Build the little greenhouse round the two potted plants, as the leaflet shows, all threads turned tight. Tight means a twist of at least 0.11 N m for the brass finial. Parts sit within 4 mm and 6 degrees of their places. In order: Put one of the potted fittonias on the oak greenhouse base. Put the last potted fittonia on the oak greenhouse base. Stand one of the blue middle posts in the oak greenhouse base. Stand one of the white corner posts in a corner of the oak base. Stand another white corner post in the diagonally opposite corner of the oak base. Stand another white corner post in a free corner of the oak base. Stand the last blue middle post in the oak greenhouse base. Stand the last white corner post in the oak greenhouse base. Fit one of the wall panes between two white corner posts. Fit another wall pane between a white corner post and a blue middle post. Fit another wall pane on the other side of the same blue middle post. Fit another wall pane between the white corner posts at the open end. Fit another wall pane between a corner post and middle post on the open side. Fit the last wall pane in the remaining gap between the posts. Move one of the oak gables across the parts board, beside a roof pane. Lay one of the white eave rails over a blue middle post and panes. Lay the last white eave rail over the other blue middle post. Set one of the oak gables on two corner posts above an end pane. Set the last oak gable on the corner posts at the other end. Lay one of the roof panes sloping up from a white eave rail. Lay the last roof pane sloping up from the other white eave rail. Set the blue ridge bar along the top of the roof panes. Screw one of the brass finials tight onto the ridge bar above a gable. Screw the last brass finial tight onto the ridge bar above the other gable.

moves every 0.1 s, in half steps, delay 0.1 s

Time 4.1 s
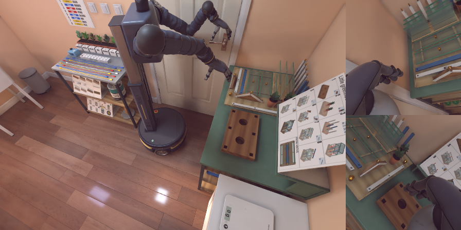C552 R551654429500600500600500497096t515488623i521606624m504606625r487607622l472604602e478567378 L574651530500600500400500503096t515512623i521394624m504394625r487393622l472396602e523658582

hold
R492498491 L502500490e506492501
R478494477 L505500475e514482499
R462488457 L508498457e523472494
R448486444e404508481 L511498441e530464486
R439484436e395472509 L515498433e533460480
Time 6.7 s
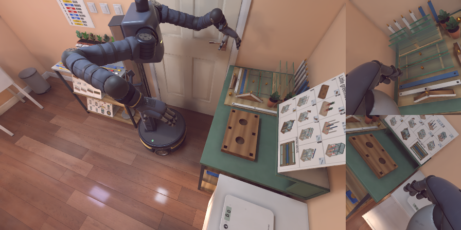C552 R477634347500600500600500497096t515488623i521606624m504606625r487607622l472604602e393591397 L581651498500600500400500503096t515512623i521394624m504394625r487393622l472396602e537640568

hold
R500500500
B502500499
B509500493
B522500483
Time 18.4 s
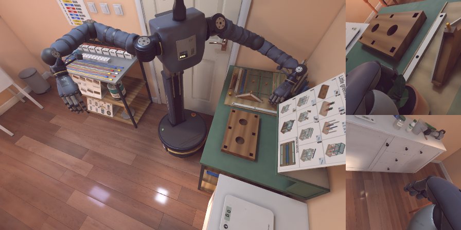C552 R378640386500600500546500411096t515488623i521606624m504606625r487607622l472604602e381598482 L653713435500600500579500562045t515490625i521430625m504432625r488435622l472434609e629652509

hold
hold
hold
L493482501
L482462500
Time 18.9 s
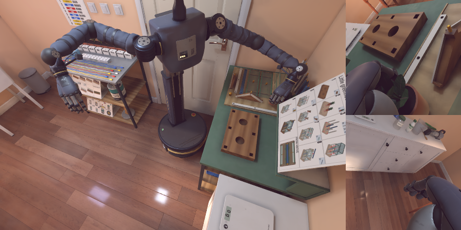C552 R378640386500600500546500411096t515488623i521606624m504606625r487607622l472604602e381598482 L653712435500600500579500562045t515490624i521430625m504432625r488437622l472436609e630651509

L456452497
L429454496500500503500
L409466497e503476544
L400478495500500503500e502478537
R500500500 L396486487498500504500
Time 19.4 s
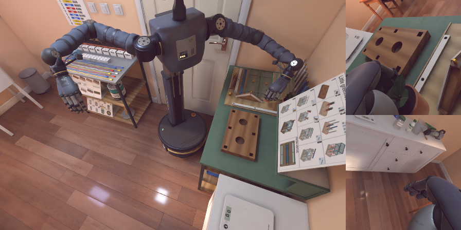C552 R378640386500600500546500411096t515488623i521606624m504606625r487607622l472604602e381598482 L639702434500600500579500562044t515490624i521430625m504432625r488437622l472436609e631646518

L400488476
L406488461498500504500
L413488445
L426488429
L437488417498500501500
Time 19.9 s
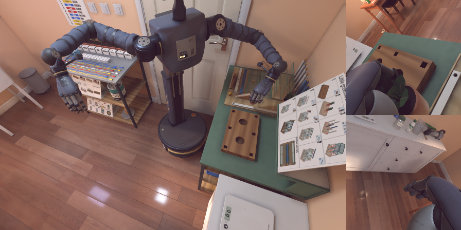C552 R378640386500600500546500411096t515488623i521606624m504606625r487607622l472604602e381598482 L613699426497600499579503562044t515490624i521430625m504432625r488437622l472436609e630649517

L446490412498500504500
L452498410
L457514416
L464528428
L480536460497500500500
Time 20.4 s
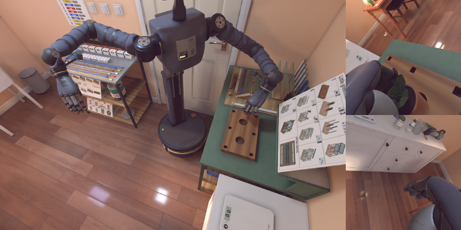C552 R378640386500600500546500411096t515488623i521606624m504606625r487607622l472604602e381598482 L598699403495600499579504561044t515490624i521430625m504432625r488437622l472436609e625660494

L494536487
L501522502
L501508504t500483498i500513497m501506498
hold
hold
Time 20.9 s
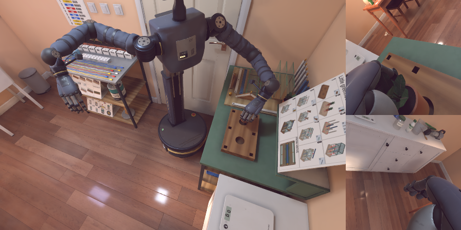C552 R378640386500600500546500411096t515488623i521606624m504606625r487607622l472604602e381598482 L595706398495600498579505561044t515490624i521430625m504432625r488437622l472436609e622663489

L500512497497500503500
L499526496495500504500
L499532498
L499530498
L498530501
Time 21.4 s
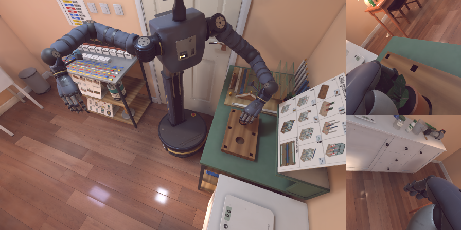C552 R378640386500600500546500411096t515488623i521606624m504606625r487607622l472604602e381598482 L595710397494600496579508561044t514490624i521430625m504432625r488437622l472436609e620665490

L500526500
L500516500t502483499m500506498
hold
hold
hold
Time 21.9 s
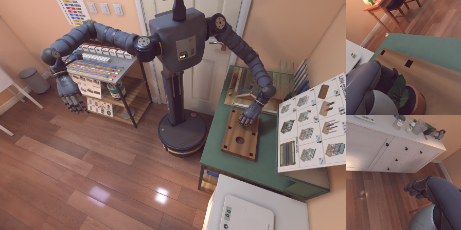C552 R378640386500600500546500411096t515488623i521606624m504606625r487607622l472604602e381598482 L595716397494600496579508561045t515490624i521430625m504432625r488437622l472436609e619667490

Lt501491500i499506499m500503499
Lt499500500i500501500m500501500
Lt500502500i500499500m500498500r500498500l500498500
Lt500503500i500497500m500497500r500497500l500497500
Lt500503500i500496500m500496500r500495500l500495500
Lt500506500i500488500m500488500r500490500l500488500
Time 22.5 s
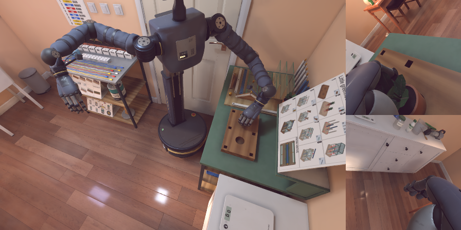C552 R378640386500600500546500411096t515488623i521606624m504606625r487607622l472604602e381598482 L595716397494600496579508561049t515493624i521428626m504430625r488436622l472434609e619667490

Lt500513499i500482499m500483500r500474500l498475499
Lt500510500i500485500m500483500r500476500l499478499
Lt500505500m500489500l501487499
Lt500499500
L500490500l502499499
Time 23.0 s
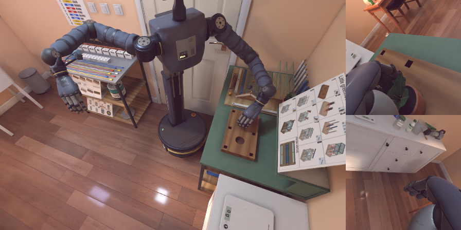C552 R378640386500600500546500411096t515488623i521606624m504606625r487607622l472604602e381598482 L595716397494600496579508561080t515505624i521409626m504412626r488411622l470409608e619667490

L500470500
L502448499l500497499e517478502
L502432499t500498500
L501422502t500496501
L504418502498496501500t500496501
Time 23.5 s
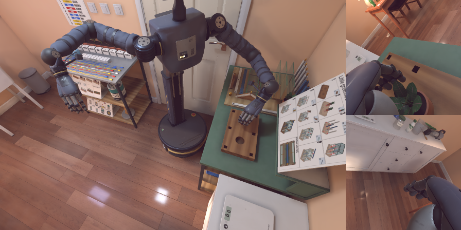C552 R378640386500600500546500411096t515488623i521606624m504606625r487607622l472604602e381598482 L595706397494600496579508561079t515502624i521408626m504409626r488408622l473408608e622663490

L520420509499490498500t500497500
L545424520499480496500
L565432529498470494500
L575440534496466495500
L577448537498466494500
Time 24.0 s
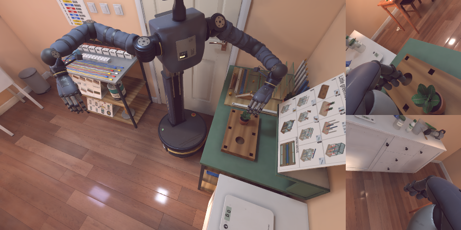C552 R378640385500600500546500411096t515488623i521606624m504606625r487607622l472604602e381598482 L604685401497600493569507572075t515498624i521408626m504409626r488408622l472406608e628655496

L575454534496466493500
L572462531498464491500
L572468531499464493500
L574474533499464493500
L574480533499464493500
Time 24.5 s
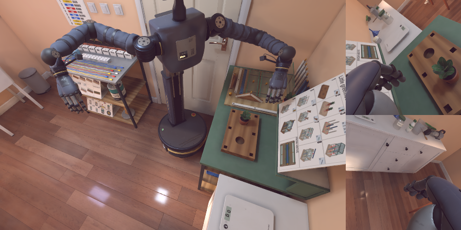C552 R378640386500600500546500411096t515488623i521606624m504606625r487607622l472604602e381598482 L622674409506599491546505589075t515498624i521408626m504409626r488408622l472406608e633644511

L574486533501464492500
L574492533502464493500
L574498530501464492500
L575508531501466492500
L576516533502466493500
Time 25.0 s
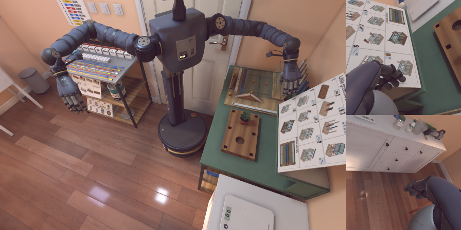C552 R378640386500600500546500411096t515488623i521606624m504606625r487607622l472604602e381598482 L645670418515599495510503599075t515498624i521408626m504409626r488408622l472406608e633635522

L579522533504464492500
L579532533504464492500
L579544533504464492500
L571560529505466493500e498504501
L555574522503470495500e498518494
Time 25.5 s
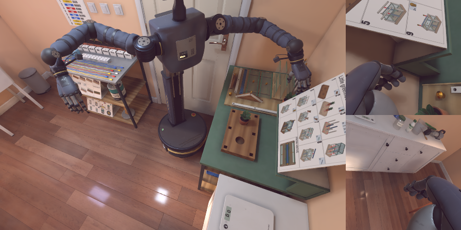C552 R378640386500600500546500411096t515488623i521606624m504606625r487607622l472604602e381598482 L666677428522597504477501597075t515498624i521408626m504409626r488408622l472406608e633632527

L534572513502478496500
L514560507503488497500
L503536500
L499516498
L498504501499500498500
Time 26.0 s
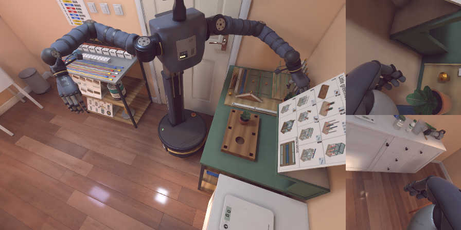C552 R378640386500600500546500411096t515488623i521606624m504606625r487607622l472604602e381598482 L675693431523597510461499592075t515498624i521408626m504409626r488408622l472406608e632638525

L498500501
hold
hold
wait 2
L499498498
hold
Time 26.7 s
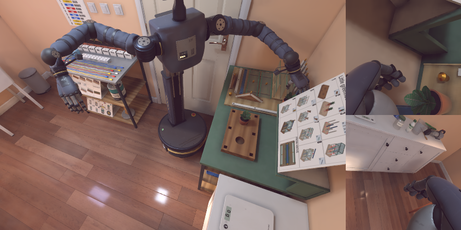C552 R378640386500600500546500411096t515488623i521606624m504606625r487607622l472604602e381598482 L675694431524597510461500592075t515498624i521408626m504409626r488408622l472406608e632638525

hold
hold
L502516499
L502532499
L502544499
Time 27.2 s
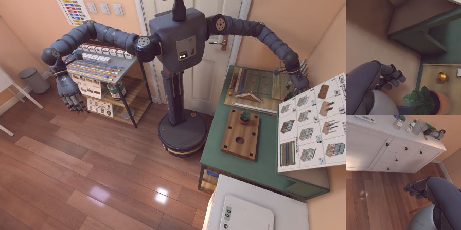C552 R378640386500600500546500411096t515488623i521606624m504606625r487607622l472604602e381598482 L675695431524597510461500592075t515498624i521408626m504409626r488408622l472406608e632638525

L503548500
L500550500
L501546502
L500544500
L500544500
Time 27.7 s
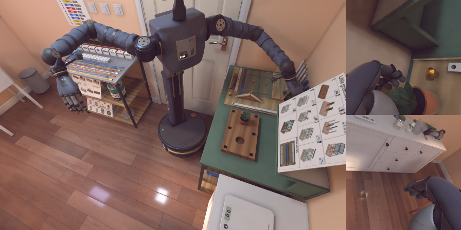C552 R378640386500600500546500411096t515488623i521606624m504606625r487607622l472604602e381598482 L675708431524597510461500592075t515498624i521408626m504409626r488408622l472406608e630644523

L500540500
L500532500
L500518500
hold
hold
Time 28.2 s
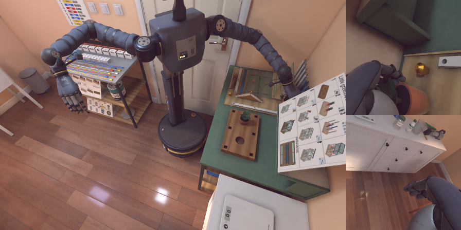C552 R378640386500600500546500411096t515488623i521606624m504606625r487607622l472604602e381598482 L675716431524597510461500592075t515498624i521408626m504409626r488408622l472406608e629649521

Lt500496500i500502500m500504500r500504500l500504501
Lt500495500i500503500m500505500r500505500
Lt500495500m500505500r500505500l500504501
Lt500495500i500503500m500505500r500505500l500507501
Lt500495500i500503500m500505500r500505500
Lt500495500i500503500m500505500r500505500l500506500
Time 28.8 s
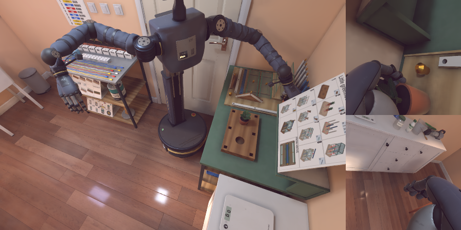C552 R378640386500600500546500411096t515488623i521606624m504606625r487607622l472604602e381598482 L675716431524597510461500592064t515492624i521412626m504415626r488415622l473414609e629649521

Lt500496500i500503500m500505500r500505500l500504500
Lt500496500i500504500m500505500r500505500l500504500
Lt500496500m500505500r500505500l500505500
Lt500501500i500504500m500505500r500505500
Lt500501500i500504500m500506500r500505500l500504500
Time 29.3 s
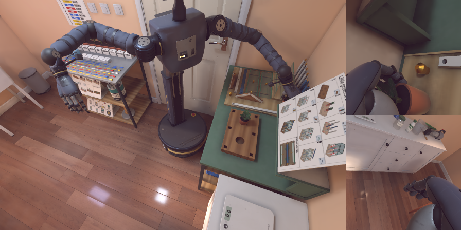C552 R378640386500600500546500411096t515488623i521606624m504606625r487607622l472604602e381598482 L675716431524597510461500592052t515487624i521417626m504423626r488422622l473422609e629649521

Li500504500m500506500r500505500l500504500
Li500505500m500500499r500505500l500504500
Li500505500r500505500l500504500
L498500501i500506500r500505500l500505500
Li500506500r500505500l500505500
Lt500493500i500504499m500502500r500499500l500499500
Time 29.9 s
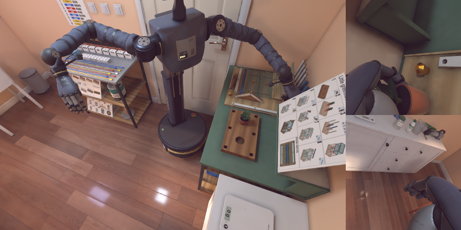C552 R378640386500600500546500411096t515488623i521606624m504606625r487607622l472604602e381598482 L675716431524597510461500592049t515489624i521424626m504425625r488431622l472429609e629649521

Lt501485499i500506499m500503500
L500498500t501479497i499508498m500504499
L500492500t501481497i499509498m500504499
L500484500t501481497i499513498m500507499r500502500l500502500
L500480500
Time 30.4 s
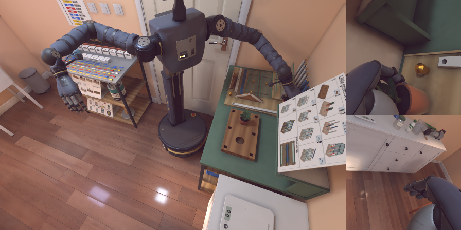C552 R378640386500600500546500411096t515488623i521606624m504606625r487607622l472604602e381598482 L675716431524597510461500592045t515485624i521424626m504425625r488430622l472428609e629648521

L500482500t501483497
L500488500
hold
hold
hold
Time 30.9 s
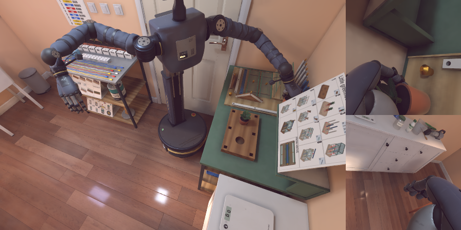C552 R378640386500600500546500411096t515488623i521606624m504606625r487607622l472604602e381598482 L675712431524597510461500592045t515486624i521425626m504426625r488432622l472430609e629647522

L499480498
L497456500
L493428498
L485412494
L472404492
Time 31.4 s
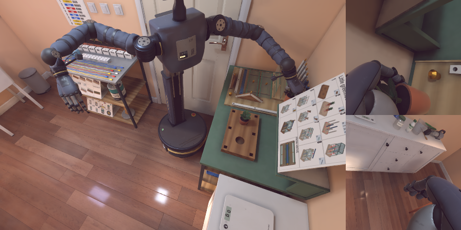C552 R378640386500600500546500411096t515488623i521606624m504606625r487607622l472604602e381598482 L674701430524597510461500592045t515486624i521425626m504426625r488432622l472430609e631643523

L456408487
L436424483
L421444477
L407468473
L401484471
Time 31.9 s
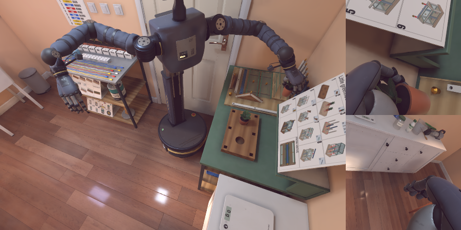C552 R378640386500600500546500411096t515488623i521606624m504606625r487607622l472604602e381598482 L658681426524597510461501592045t515486624i521425626m504426625r488432622l472430609e632637524

L398496468
L401498465e496540449
L402500459
L403500455502500499500
L405500448
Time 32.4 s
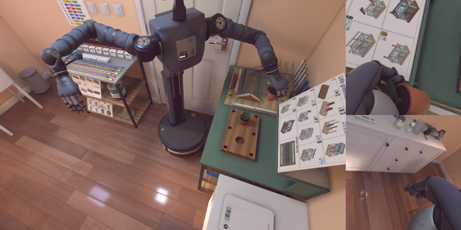C552 R378640386500600500546500411096t515488623i521606624m504606625r487607622l472604602e381598482 L631681416524597510461500592045t515486624i521425626m504426625r488432622l472430609e631647513

L410498442
L415500435
L421500430
L425498425
L429498421
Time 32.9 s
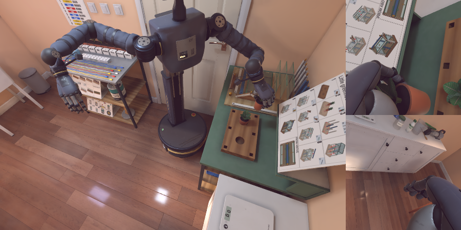C552 R378640386500600500546500411096t515488623i521606624m504606625r487607622l472604602e381598482 L608681400525596511461500592045t515486624i521425626m504426625r488432622l472430609e624660487

L434500417
L438502416e453498409
L440510415
L442520418
L449542428
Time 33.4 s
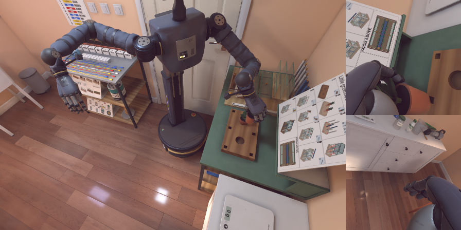C552 R378640386500600500546500411096t515488623i521606624m504606625r487607622l472604602e381598482 L591682377524596511461499592045t515486624i521425626m504426625r488432622l472430609e611662461

L456564440
L471582462
L485586479
L495572494
L500550500e496512511
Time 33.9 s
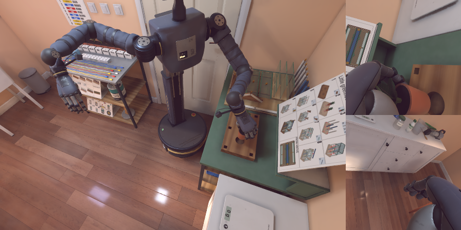C552 R378640385500600500546500411096t515488623i521606624m504606625r487607622l472604602e381598482 L582701365525596511461499592045t515486624i521425626m504426625r488432622l472430609e598666453

L503526503
hold
Lt500481497
L500500500
L500502500
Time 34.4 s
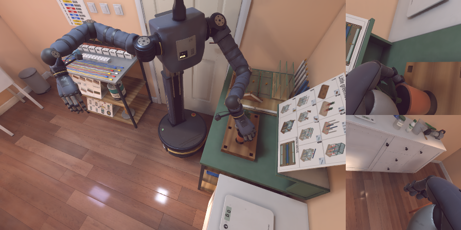C552 R378640386500600500546500411096t515488623i521606624m504606625r487607622l472604602e381598482 L582706365525596511461500592045t515486624i521425626m504426625r488432622l472430609e598668454

L500512500499500498500
L501524502496500498500m501507497
L501532502496500498500
L501532502
L498528501
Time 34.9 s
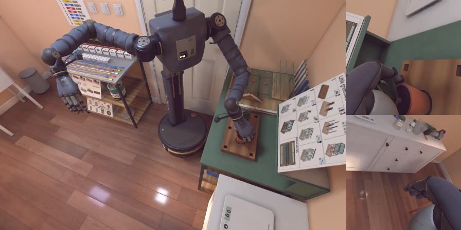C552 R378640386500600500546500411096t515488623i521606624m504606625r487607622l472604602e381598482 L583711365526596509461502592045t514486624i521425626m504426625r488432622l472430609e597670456

L498526501
L500516500
hold
hold
hold
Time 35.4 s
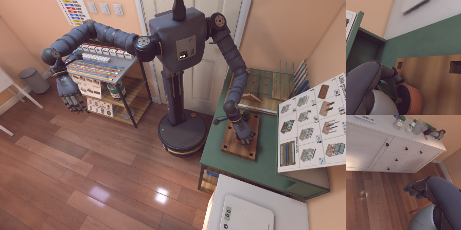C552 R378640386500600500546500411096t515488623i521606624m504606625r487607622l472604602e381598482 L582716365526596509461502592045t514486624i521425626m504426625r488432622l472430609e596671457

hold
L501498502t502481497
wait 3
Lt501491499i500506499m500503499
Lt499500500i500501500m500500501
Lt500501500i500498500m500498500r500498500l500498500
Lt500502500i500497500m500497500r500497500l500497500
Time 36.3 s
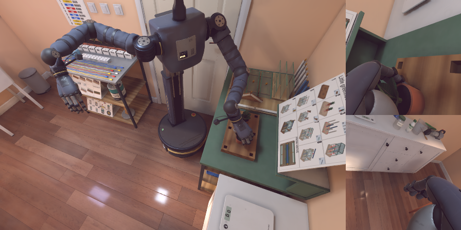C552 R378640386500600500546500411096t515488623i521606624m504606625r487607622l472604602e381598482 L583716365526596508461502592047t515487624i521425626m504426625r488432622l472430609e596671457

Lt500503500i500496500m500496500r500495500l500495500
Lt500507500i500491500m500492500r500488500l500488500
Lt500512500i500486499m500486500r500484501l500480499
Lt500508500r500485500
Lm500492500r500488499
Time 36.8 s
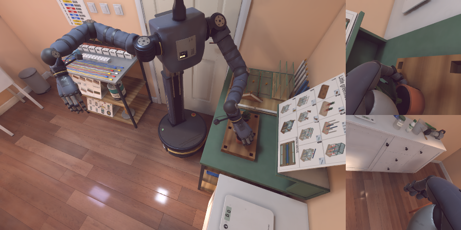C552 R378640386500600500546500411096t515488623i521606624m504606625r487607622l472604602e381598482 L583715365526596508461502592059t515492624i522417626m504419625r488423622l472420610e596671457

Lr500493499l501498499
L500490500
L500470500
L501444502
L501424502l499497499
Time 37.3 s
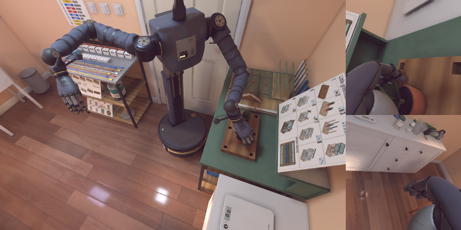C552 R378640386500600500546500411096t515488623i521606624m504606625r487607622l472604602e381598482 L583713365526596508461502592075t515499624i522408625m504409625r488408621l473409609e597671457

L500424500e516472482
L500438500
L500462500
L500482500
hold
